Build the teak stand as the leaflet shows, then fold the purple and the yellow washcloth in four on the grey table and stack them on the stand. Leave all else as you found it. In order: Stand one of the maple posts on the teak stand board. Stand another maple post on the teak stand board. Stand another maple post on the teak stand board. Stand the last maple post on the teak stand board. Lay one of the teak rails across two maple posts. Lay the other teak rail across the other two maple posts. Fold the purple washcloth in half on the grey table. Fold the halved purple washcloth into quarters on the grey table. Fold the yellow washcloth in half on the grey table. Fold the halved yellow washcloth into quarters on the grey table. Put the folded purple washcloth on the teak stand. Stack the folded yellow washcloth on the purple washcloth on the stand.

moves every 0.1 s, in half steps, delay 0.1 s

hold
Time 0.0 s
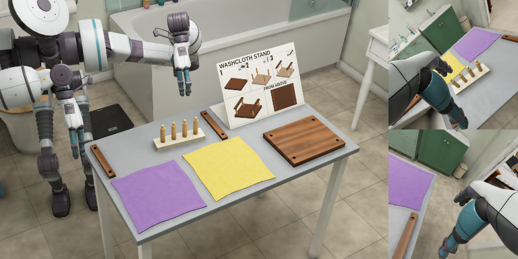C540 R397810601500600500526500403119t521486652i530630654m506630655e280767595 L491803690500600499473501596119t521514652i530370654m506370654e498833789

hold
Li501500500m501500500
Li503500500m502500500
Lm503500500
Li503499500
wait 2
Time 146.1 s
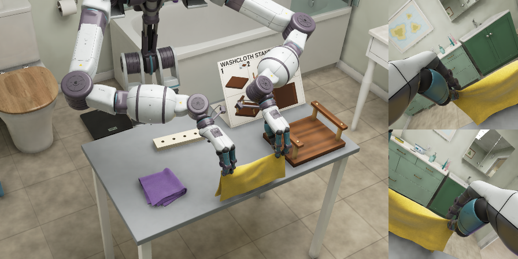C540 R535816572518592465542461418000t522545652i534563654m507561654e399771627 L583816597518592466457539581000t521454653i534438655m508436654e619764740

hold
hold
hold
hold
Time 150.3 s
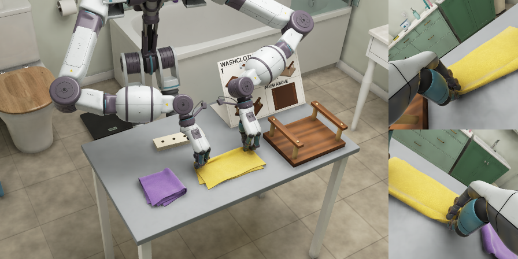C540 R512849616500600500547500412000t522545652i534563654m507561653e384782636 L560848641501600500454500589000t521455654i534438655m508436654e620768753

Rt500487500i502525502m502525501 Lt501513499i501481501m501484500
Rt499480501i501525501m501529502 Lt501521500i501473500m501477501
Rt499477502i500521500m501524501 Lt501524501i499475499m501478501
Rt499488501m500510500 Lt500513501i499486499
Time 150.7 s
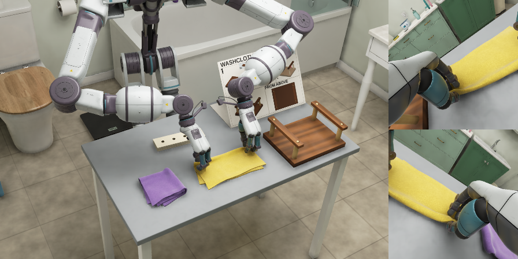C540 R512849616500600500547500412025t522537652i535582656m509581655e384782636 L560848641501600500454500589020t521463653i534423656m509422654e620768753

Rt500496500i499503499 Lt500503500m500495500
hold
Li500501500
hold
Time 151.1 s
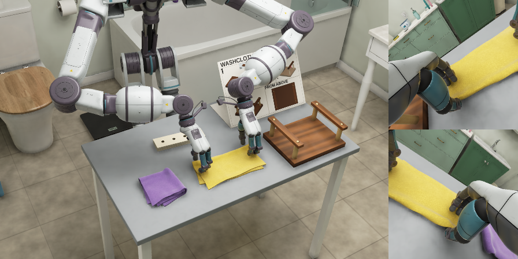C540 R512849616500600500547500412046t521525653i533591654m509591655e384782636 L560848641501600500454500589045t522475653i533409655m509409654e620768753

R499492498t500498500i500502500m500502500 L500492500t500502500i500498500m500498500
R499476498e497482490 L501476502
R497464497 L502466501501502502500m500498500
R499464496500498500500 L502466501
R501470498502492499500 L500472500500508500500t500501500
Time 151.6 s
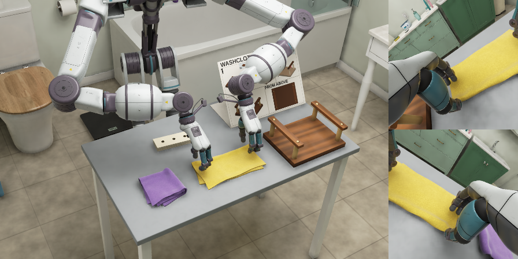C540 R512845615500600500547499412049t521523653i533592654m509593655e383780634 L560844641501600500454500589048t521476653i533407655m509407654e621766754

R509470496502482499500 L495474497499518498500
R514472492502474499500 L490476494500526500500
R522474490502466499500 L485478491502534499500
R525478491501462498500e497464482 L483480490502538499500
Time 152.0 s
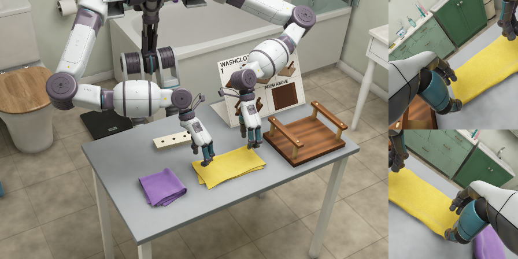C540 R513839614500600501557500418050t521523653i533593654m509593655e382775632 L560838641501600500464501593049t521477653i533407655m509407654e623762755

R527482491501462498500e500464484 L483482490500538500500e508474500
R525486491501462498500e502468485 L481488491500538500500e508476500
R527486491503462497500e507468486 L480490489500538500500e505480497
R525494493503462497500e510472485 L481494491500538500500e505484495
